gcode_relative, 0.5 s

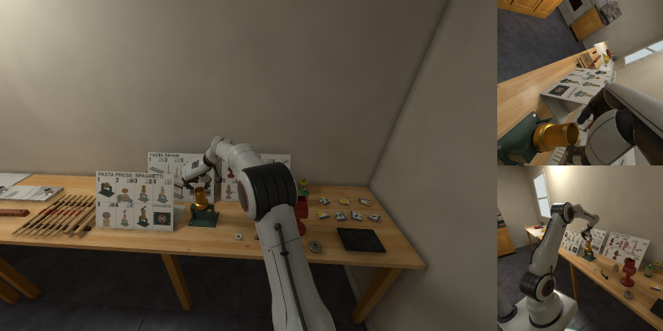R 798 174 233, 38 -7 -92, 18 98 0, 29, tips 22 32 176, 22 102 178, 9 62 104, -14 57 91, -30 56 82. Base. Camera 29 133 813, 82 -23 -53, -27 -96 0

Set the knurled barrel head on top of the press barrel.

G91 G1 X-12.7 Y-6.7 Z45.8 A0.4 B0.0 C-1.4 S39.2
M100 (thumb) 0.6 -8.4 0.0
M100 (index) 0.2 9.6 0.1
M100 (middle) 0.3 -0.2 1.0
M100 (ring) 0.0 0.0 1.6
M100 (little) 0.1 -0.2 1.9
